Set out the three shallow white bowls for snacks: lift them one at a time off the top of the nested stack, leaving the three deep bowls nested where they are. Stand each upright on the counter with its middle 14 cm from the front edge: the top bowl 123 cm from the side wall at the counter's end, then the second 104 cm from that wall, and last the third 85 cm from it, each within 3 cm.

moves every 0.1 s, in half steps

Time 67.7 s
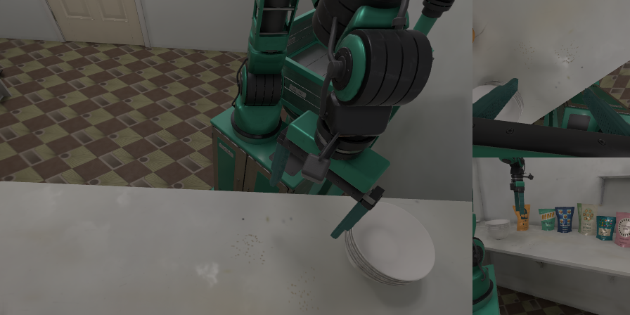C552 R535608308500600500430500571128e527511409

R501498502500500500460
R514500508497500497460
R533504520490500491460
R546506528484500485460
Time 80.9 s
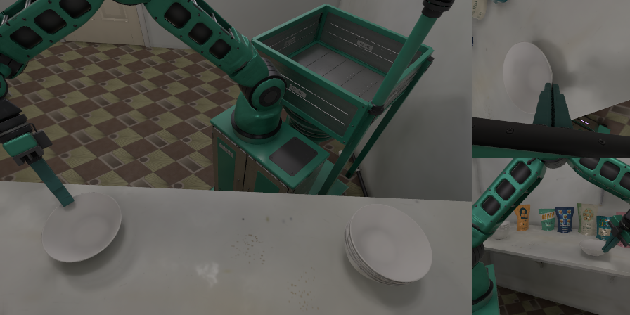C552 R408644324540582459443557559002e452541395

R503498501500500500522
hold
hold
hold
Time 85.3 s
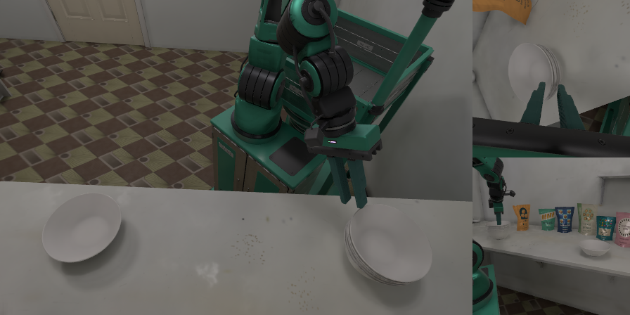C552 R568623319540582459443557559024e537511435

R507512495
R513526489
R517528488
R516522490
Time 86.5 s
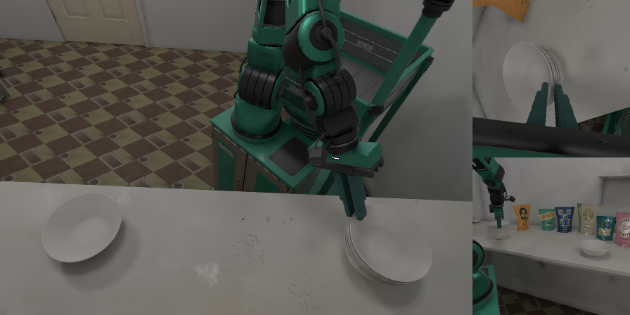C552 R571630315540582459443557559004e533510426

hold
hold
hold
hold
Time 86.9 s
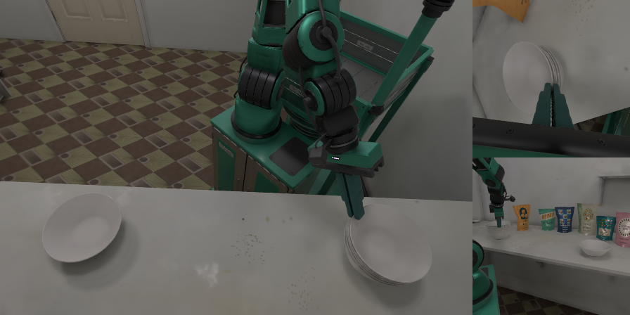C552 R571630315540582459443557559003e533510426

hold
R501482502
R501462502
R494440502
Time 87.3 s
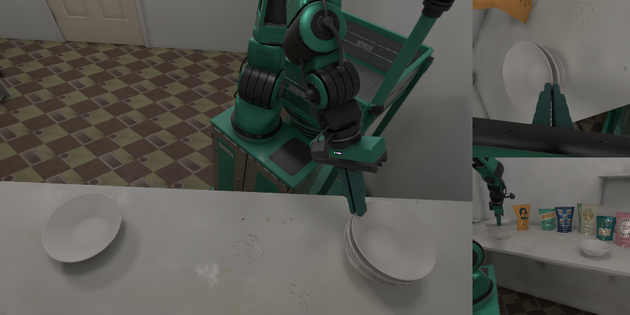C552 R571625315540582459443557559003e534510429

R482428502
R451434505
R423452505
R404474505
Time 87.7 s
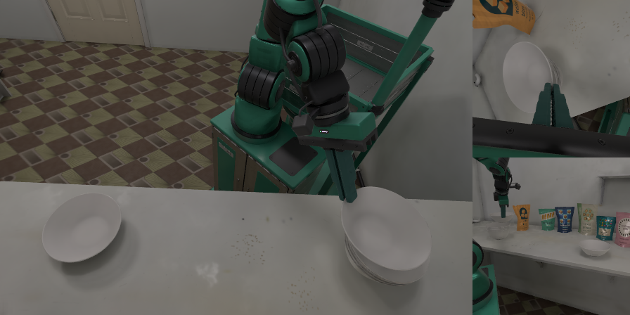C552 R558613316540582459443557559003e538511437

R400494507
R398504507
R398508507
R396512508
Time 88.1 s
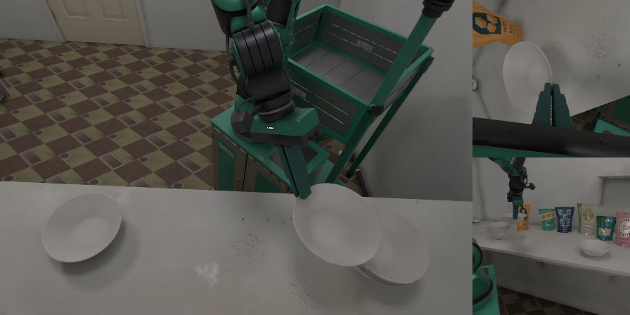C552 R535614317540582459443558559003e535511433

R398516507
R396520508
R401522508
R401524508
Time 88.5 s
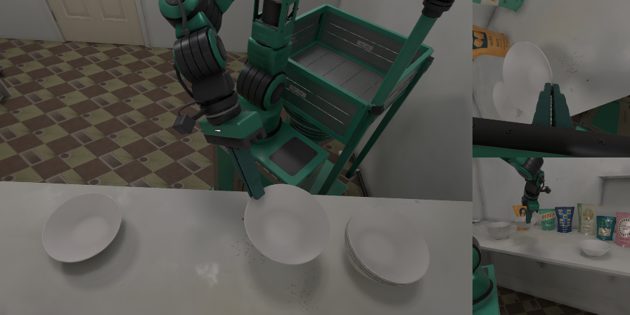C552 R513619319540582459443557559003e528510425

R400526507
R400528507
R400528507
R403526508
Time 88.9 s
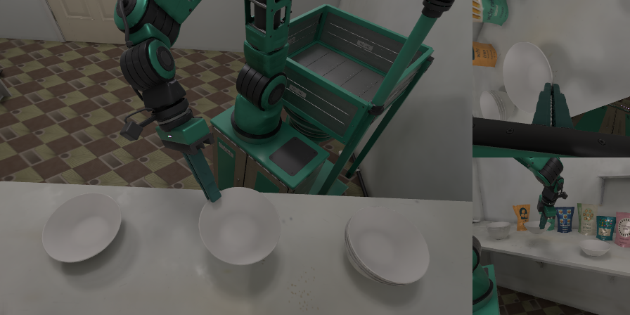C552 R491625320540582459443557559003e516510415

R401526508
R403526508
R403528508
R413530506
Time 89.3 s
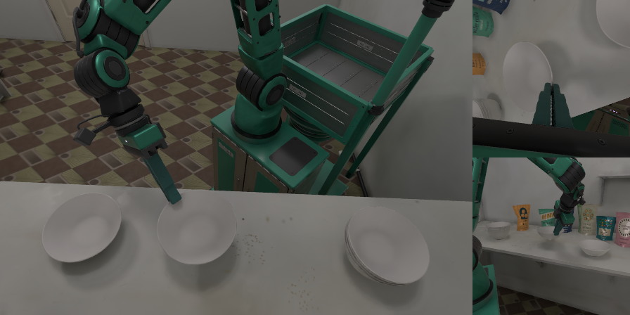C552 R469632321540582459443557559003e502514406

R423530505
R440530505
R453534504
R472536504
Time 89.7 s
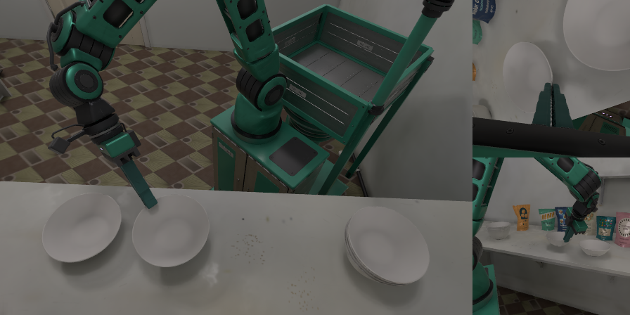C552 R457639322540582459443557559003e490518400

R486532503
R494524502
R500514500
R503506501
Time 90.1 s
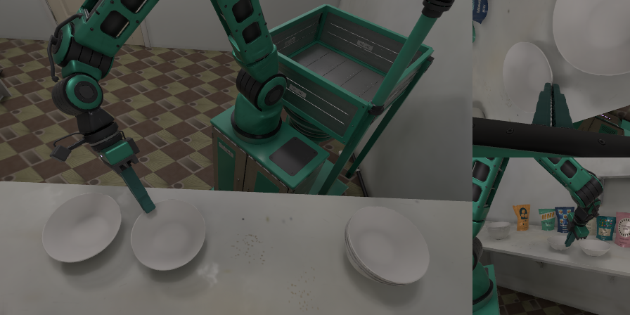C552 R455644322540582459443557559003e486520397

hold
hold
hold
R503498501500500500521
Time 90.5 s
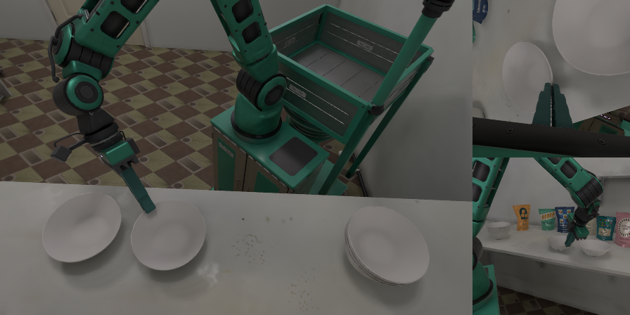C552 R455644322540582459443558559003e486520397

hold
hold
hold
hold
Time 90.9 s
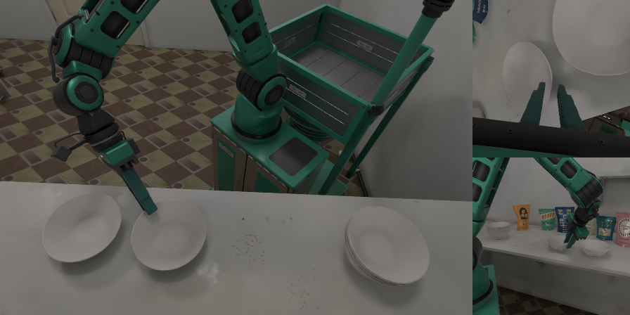C552 R456644322540582459443558559024e486520397

hold
R503486503
R505464502
R522448503
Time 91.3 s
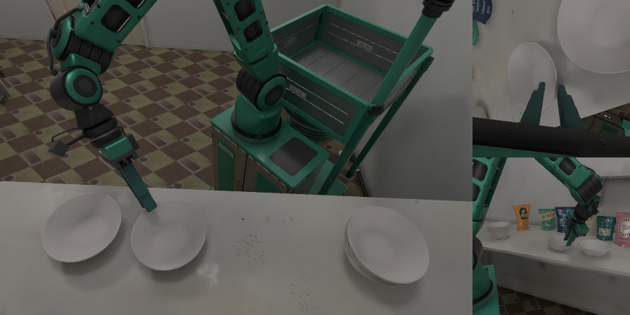C552 R456640322540582459443558559024e488519399

R551446500
R579454501
R596468501
R605480502
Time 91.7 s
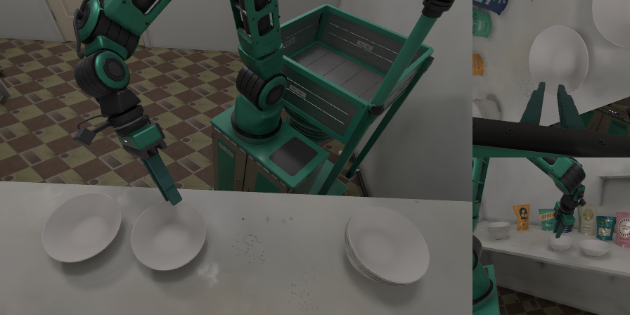C552 R474631322540582459443557559024e501514406

R605484502
R607484501
R604484500
R607484501
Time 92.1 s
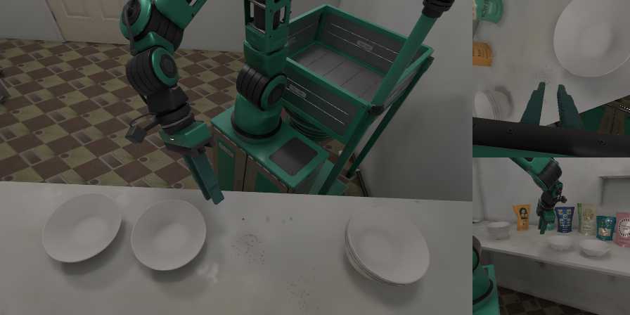C552 R496629322540582459443557559024e516511414

R605484502
R607484501
R605484502
R604482500
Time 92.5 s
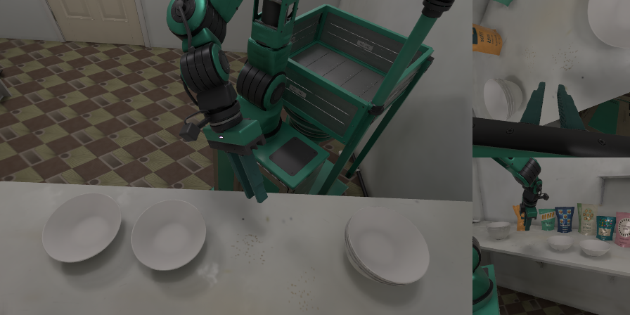C552 R519626322540582459443557559024e528510424

R603482501
R605484502
R609484501
R606486500
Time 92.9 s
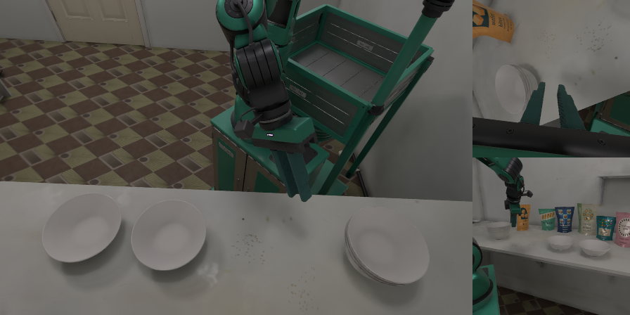C552 R542623322540582459443557559024e536511433

R604488500
R601492497
R594500495
R576508492
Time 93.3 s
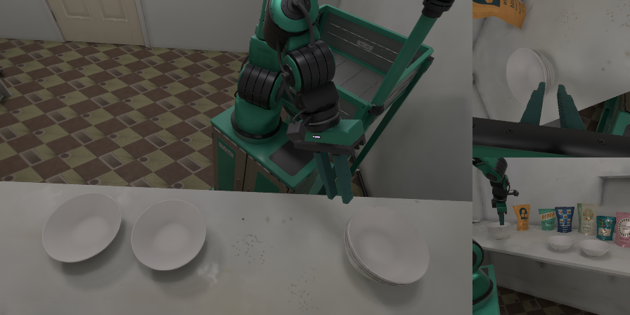C552 R563622321540582459443557559024e538511437

R551516488
R528518490
hold
hold
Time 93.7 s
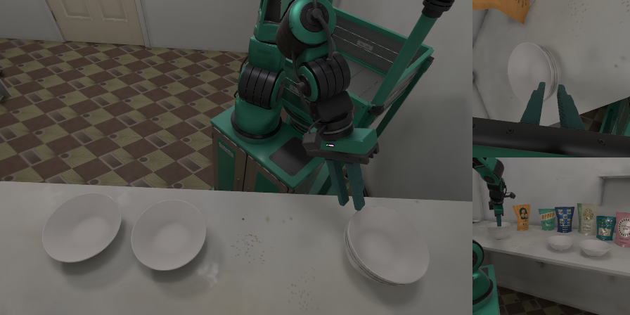C552 R568625319540582459443557559024e536511434

R501498502
hold
R506506498
R512518491
R514524486
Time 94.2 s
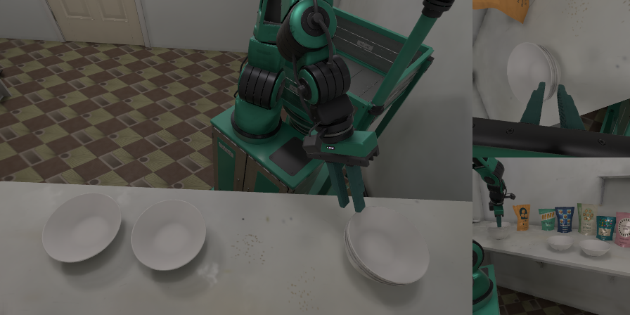C552 R569627318540582459443557559024e535510431

R514522486
R513520489
R511514494
R506506498
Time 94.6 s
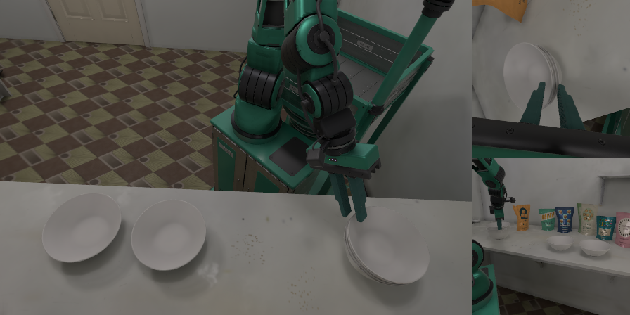C552 R571632315540582459443557559024e532510425

hold
R503498501
R503498501500500500475
hold
hold
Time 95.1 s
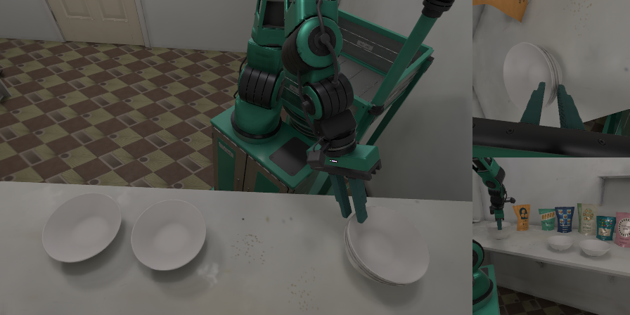C552 R571632315540582459443557559024e532510424

hold
hold
hold
hold
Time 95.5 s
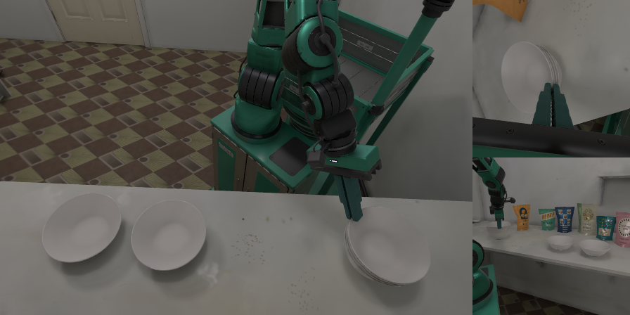C552 R571632315540582459443557559003e532510424

hold
hold
hold
R503480501
R501458502
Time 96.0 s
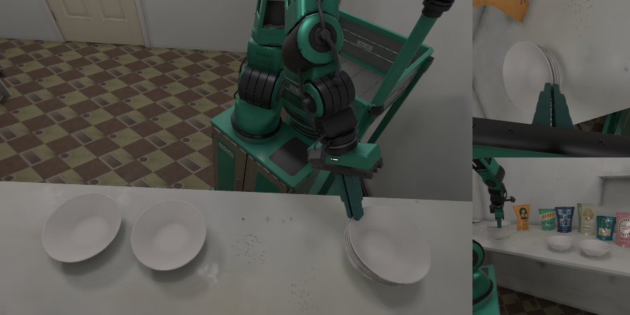C552 R571630315540582459443557559003e532510425

R493436505
R481424505
R450432508
R421454510
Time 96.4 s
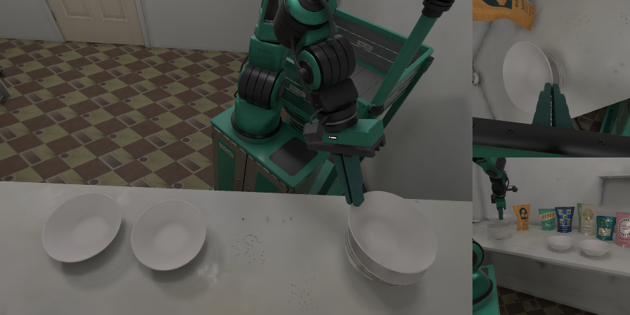C552 R563616316540582459443557559003e537511436

R400474513
R397494514
R395508515
R395516515501500502500
